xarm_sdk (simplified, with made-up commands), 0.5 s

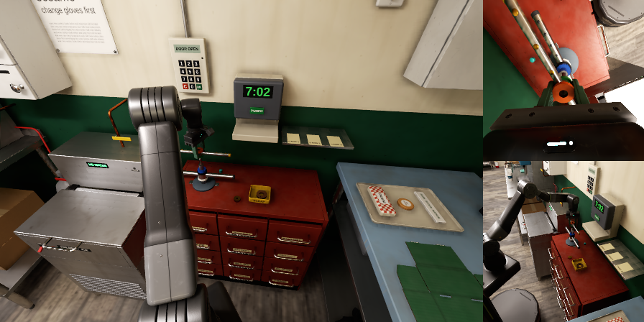R 671 -273 195, 0 0 -100, -49 87 0, 35. Base. Camera -93 -46 756, 68 -40 -62, -51 -86 0
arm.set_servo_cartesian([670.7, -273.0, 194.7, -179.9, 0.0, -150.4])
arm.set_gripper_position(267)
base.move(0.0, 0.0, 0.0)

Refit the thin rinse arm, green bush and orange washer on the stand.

arm.set_servo_cartesian([671.5, -272.7, 176.6, -180.0, 0.0, -150.4])
arm.set_gripper_position(0)
base.move(-0.2, 0.1, 0.0)
